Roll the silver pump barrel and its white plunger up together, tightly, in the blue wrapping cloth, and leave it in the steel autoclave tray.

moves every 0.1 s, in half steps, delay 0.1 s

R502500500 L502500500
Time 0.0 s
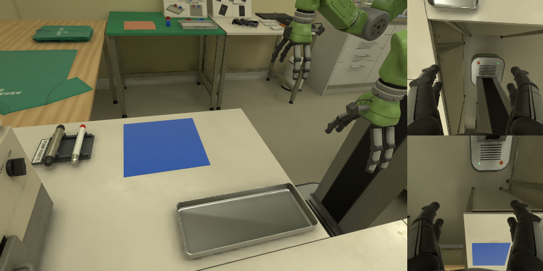C538 R584576448500600500527500404126t518426647i518574647m482574647r482426647e652541472 L607591362500600500473500596126t518574647i518426647m482426647r482574647e680551376

B500499501
B500495505
B501489510
L500498504 B501483515
B501478520
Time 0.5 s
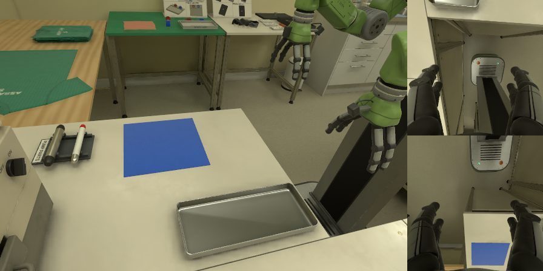C538 R583575448500600500529500404126t518426647i518574647m482574647r482426647e651541473 L608592362500600500471500596126t518574647i518426647m482426647r482574647e680551378

B501473526
B502468531
B503464534
B504459538
R498500502 B504455543
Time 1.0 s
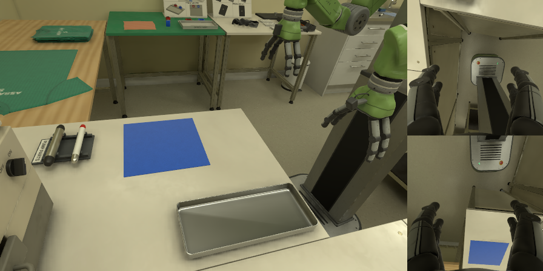C538 R576576454500600500539500408126t518426647i518574647m482574647r482426647e641541484 L609591371500600500461500592126t518574647i518426647m482426647r482574647e679551392

B504451547
B504446551
B505443554
B506440557
R498500502 B506437559
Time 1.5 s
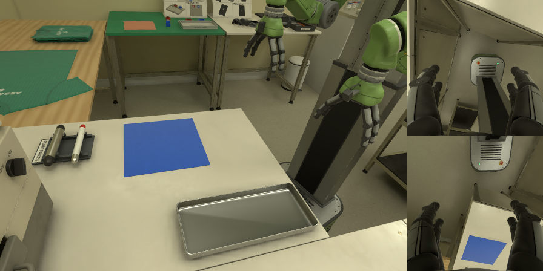C538 R563576459500600500553500415126t518426647i518574647m482574647r482426647e621541501 L610591383500600500447500585126t518574647i518426647m482426647r482574647e675551417

B506435561
B506434563
B507432565
B507431566
B507430566
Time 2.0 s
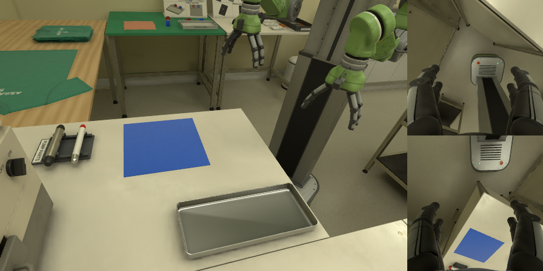C538 R545575464500600500571500429126t518426647i518574647m482574647r482426647e592541518 L608591401500600500429500570126t518574647i518426647m482426647r482574647e663551448

B507430566
B507430566
B507432565
B507433564
B507434563
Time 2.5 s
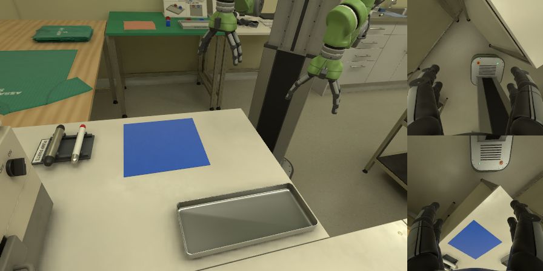C538 R522576464500600500587500451126t518426647i518574647m482574647r482426647e557541528 L599591420500600500413500549126t518574647i518426647m482426647r482574647e643551478

B506435561
B506437559
B506441556
B505444554
B504447550
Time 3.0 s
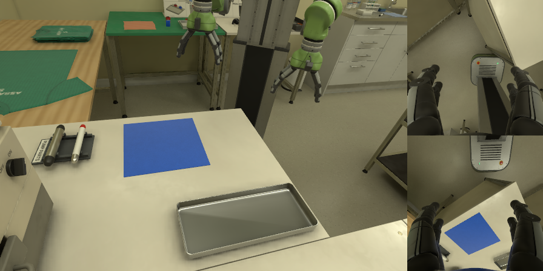C538 R504576459500600500596500471126t518426647i518574647m482574647r482426647e524541529 L589591433500600500404500529126t518574647i518426647m482426647r482574647e619551499

B504451546
B504456542
B503460539
B503464534
B502469529
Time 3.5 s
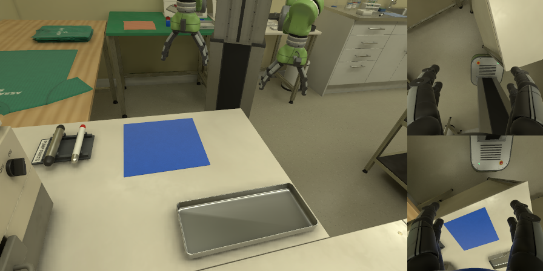C538 R492576453500600500599500486126t518426647i518574647m482574647r482426647e500541525 L580591441500600500401500513126t518574647i518426647m482426647r482574647e598551512

B502474525
B501479520
B501484515
B500490509
B500495504
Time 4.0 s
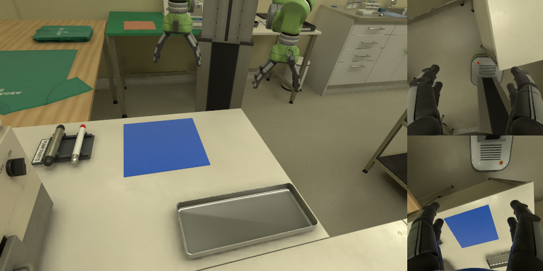C538 R487576450500600500600500494126t518426647i518574647m482574647r482426647e487541522 L576591444500600500400500506126t518574647i518426647m482426647r482574647e587551517

B501494504
B504487509
B507475517
B510464524
B513454530
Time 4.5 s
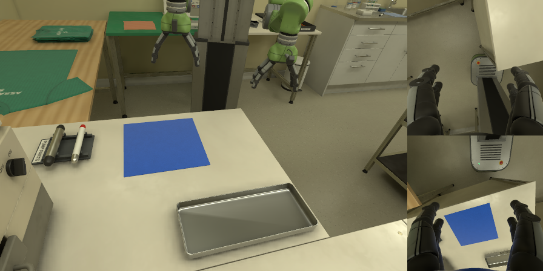C538 R484575447499600499600501498126t518426647i518574647m482574647r482426647e481541519 L573592444499600500400499502126t518574647i518426647m482426647r482574647e581551517

B515447535
B517442538
B518440540
B517441540
B516443539
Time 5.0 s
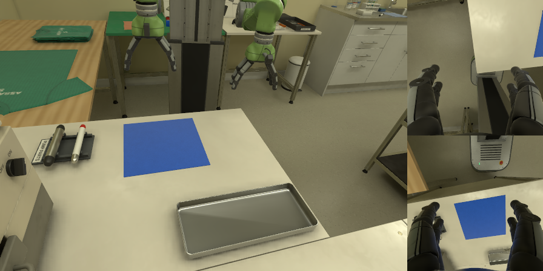C538 R465576432500600500599500511126t518426647i518574647m482574647r482426647e455541505 L553591441500600500401500489126t518574647i518426647m482426647r482574647e554551515

B515448535
B513455530
B510464524
B507474518
B504486510
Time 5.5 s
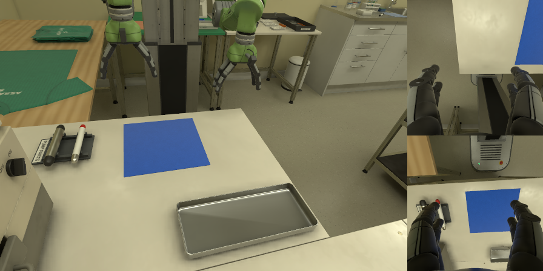C538 R452576418501600500597499522126t518426647i518574647m482574647r482426647e433541488 L539591437500600500403500478126t518574647i518426647m482426647r482574647e530551511

hold
hold
hold
hold
hold
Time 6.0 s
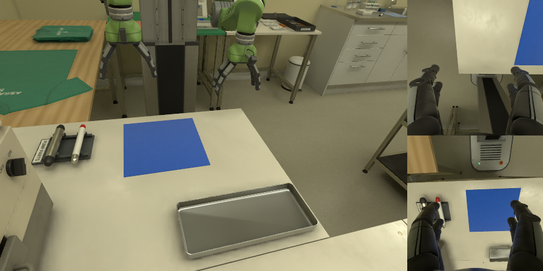C538 R453575418500600500597500523126t518426647i518574647m482574647r482426647e431541486 L539591438500600500403500476126t518574647i518426647m482426647r482574647e527551510

hold
R496504498 L496504500
R500514502e500516500 L500514502e500516500
R502530504e500532500 L502530502e500532500
R502544502e500544500 L502546502e500544500
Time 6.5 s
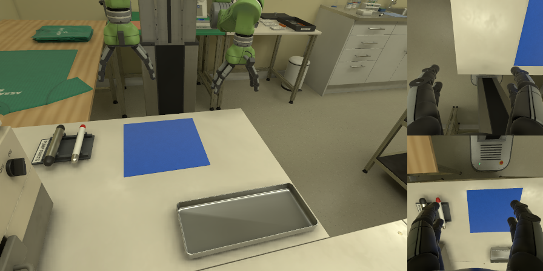C538 R451578417500600500597500523126t518426647i518574647m482574647r482426647e431542486 L538594437500600500403500476126t518574647i518426647m482426647r482574647e527552510

R500554500e500552500 L500554502e500550502
R500552500e500552500 L498552502e500550502
R500546500e500548500 L498546500e500546500
R498542502e500544500 L500542500e500544500
R500544502e500544500 L500544502e500544500
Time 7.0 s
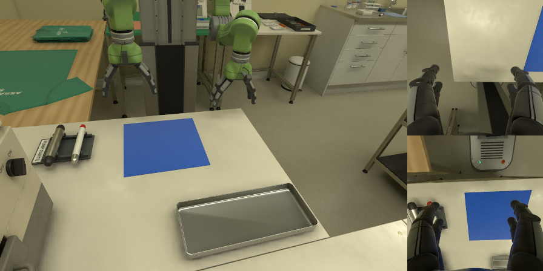C538 R452591417500600500597500523126t518426647i518574647m482574647r482426647e431555486 L538607437500600500403500476126t518574647i518426647m482426647r482574647e527564511

R500540502e500540500 L500540502e500542500
R500528502e500532500 L500528500e502536498
R500514502e502518498 L500514500e502522496
Re500504500 Le500506500
Re502500500 Le500500500
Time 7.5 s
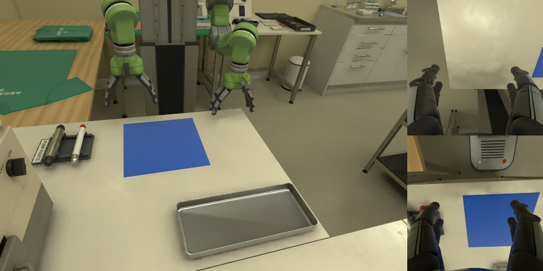C538 R452599417500600500597500523126t518426647i518574647m482574647r482426647e431564486 L539614437500600500403500476126t518574647i518426647m482426647r482574647e527574510

L500500502
hold
R498500498t500502500i500498500m500498500r500502500 Lt500498500i500502500m500502500r500498500
R493500484t500508500i500492500m500492500r500508500 L500498498500492500500t500492500i500508500m500508500r500492500
R486502465t500512500i500488500m500488500r500512500 L498494496500484500500t500488500i500512500m500512500r500488500
R476502439t500511500i500489500m500489500r500511500 L496490492500474500500t500489500i500511500m500511500r500489500
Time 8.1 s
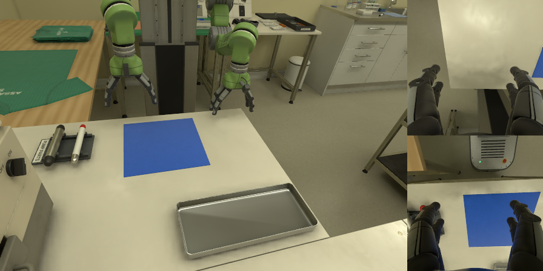C538 R451599416500600500597500523126t518429647i518571647m482571647r482429647e431564485 L539614437500600500403500474126t518571647i518429647m482429647r482571647e527574510

R467498422t500508499i500489499m500489499r500511499 L493488488500466500500t500491500i500511500m500511500r500489500
R462496410t500506500i500489500m500489500r500511500 L493486486500462500500t500494500i500511500m500511500r500489500
R460498406498502500500t500505500i500489500m500489500r500511500 L493486486500462500500t500496500i500511500m500511500r500489500
R454498409t500506500i500488500m500488500r500512500 L493486488500460500500t500495500i500511500m500511500r500489500
R446494413t500507500i500489500m500489500r500511500 L493486490500460500500t500493500i500511500m500511500r500489500
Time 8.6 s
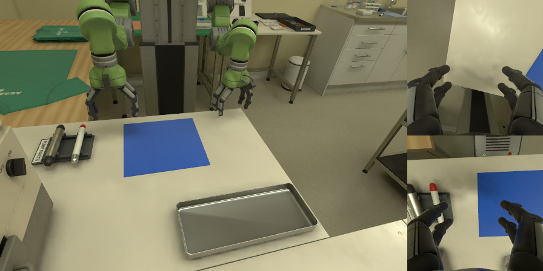C538 R443599395500600501597499523094t518443647i518553647m482553647r482447647e434563467 L537611434500600500415500447094t518557647i518447647m482447647r482553647e528574506

R433492426t500508500i500489500m500489500r500511500 L493486490500462500500t500492500i500511500m500511500r500489500
R422490441t500509500i500488500m500488500r500512500 L493486490500462500500t500492500i500512500m500512500r500488500
R410486464t500509500i500488500m500488500r500512500 L495484488500460500500t500492500i500512500m500512500r500488500
R403484486t500509500i500495500m500495500r500505500 L495484488500460500500t500491500i500512500m500512500r500488500
R402484504498502502500t500508500i500495500m500495500r500505500 L493486490500462500500t500491500i500512500m500512500r500488500
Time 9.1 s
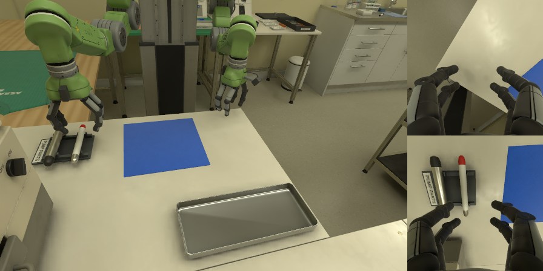C538 R424597378501600501597499523065t518455647i518536647m482536647r482464647e430560450 L536608431500600500440500420067t518546647i518463647m482463647r482537647e528573502

R407484514t500511500 L493486490500462500500t500490500i500512500m500512500r500488500
R425486513t500506499i500487498m500487498r500513498 L495486490500460500500t500488500i500512500m500512500r500488500
R448490509t500501500i500498500m500498500r500502500 L495486488500460500500t500488500i500506500m500506500r500494500
R472494506t500503500i500501500m500501500r500499500 L495486488498460500500t500487500i500505500m500505500r500495500
L495484488498462500500t500495499i500505499m500505499r500495499
